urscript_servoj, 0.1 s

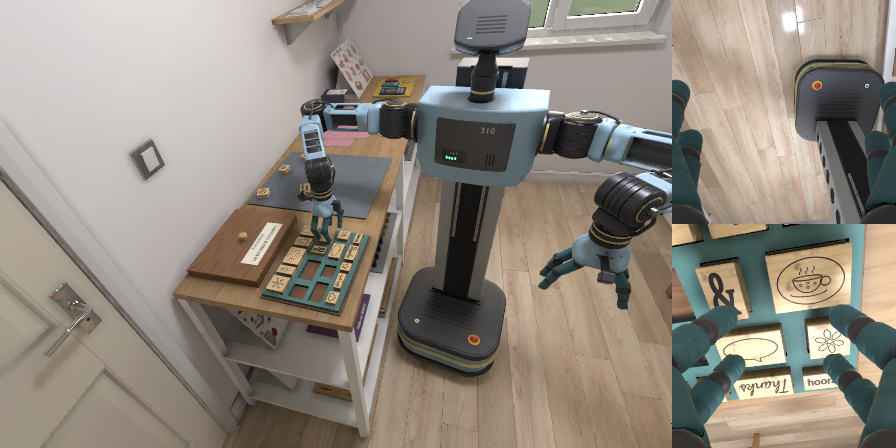R joints 99 93 -106 128 -94 85 36, 348 -358 77, 0 1 -100, -100 1 0, 56, tips 19 -36 131, 19 36 131, -19 36 131, -19 -36 131. L joints 99 68 -87 112 97 -99 135, 431 286 181, 0 0 -100, 0 -100 0, 112, tips 19 66 131, 19 -66 131, -19 -66 131, -19 66 131. Torso joints 663. Base. Camera 1023 110 777, -65 -42 -64, -45 88 -12
servoj([1.7356, 1.6306, -1.8498, 2.2424, -1.6476, 1.4813, 0.6308]) # right
rq_move(128) # right
set_thumb([0.019, -0.036, 0.131]) # right
set_index([0.019, 0.036, 0.131]) # right
set_middle([-0.019, 0.036, 0.131]) # right
set_ring([-0.019, -0.036, 0.131]) # right
servoj([1.7223, 1.1857, -1.5230, 1.9618, 1.6977, -1.7218, 2.3586]) # left
rq_move(0) # left
set_thumb([0.019, 0.066, 0.131]) # left
set_index([0.019, -0.066, 0.131]) # left
set_middle([-0.019, -0.066, 0.131]) # left
set_ring([-0.019, 0.066, 0.131]) # left
set_torso([0.663])
set_base([0.000, 0.000, 0.0000])

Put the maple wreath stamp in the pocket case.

servoj([1.7303, 1.7512, -1.8353, 2.2287, -1.6565, 1.4972, 0.7253]) # right
set_middle([-0.019, 0.035, 0.131]) # right
set_base([0.000, 0.000, 0.0003])
